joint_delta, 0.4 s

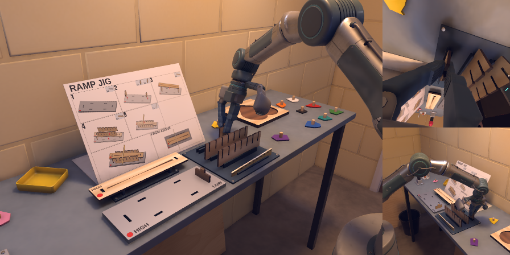R joints 30 50 71 20 68 -121, 631 -258 49, 5 34 -94, -99 15 0, 5. Torso joints 153. Camera 117 582 505, 57 -71 -42, -78 -63 1

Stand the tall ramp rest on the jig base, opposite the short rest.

R478435548489483558495
